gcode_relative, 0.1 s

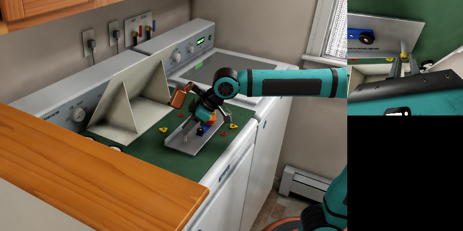R 562 227 81, 49 23 -84, -41 91 0, 21. Camera 56 1133 743, 45 -73 -51, -84 -54 3

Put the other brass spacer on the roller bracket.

G91 G1 X0.0 Y0.0 Z0.0 A0.0 B0.0 C0.0 S0.0
